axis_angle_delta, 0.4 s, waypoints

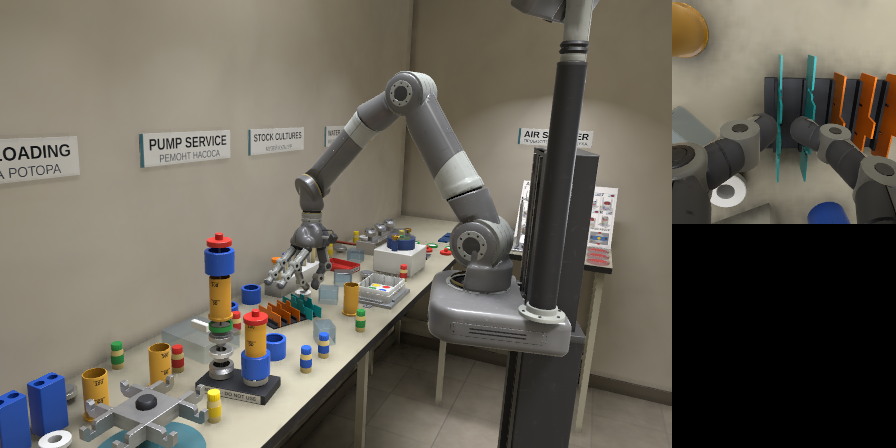R 514 -163 98, -4 14 -99, 60 80 9, 9, tips 0 -17 176, 30 125 157, 0 15 178, -30 125 157. Base. Camera 139 1222 595, 21 -95 -22, -97 -22 3

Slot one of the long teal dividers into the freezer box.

position: 0.1 -0.1 -4.0; rotation: 0.24 -0.97 0.03 0.6; gripper: 1.0; thumb: 0.0 -0.1 0.0; middle: 0.0 0.0 0.0
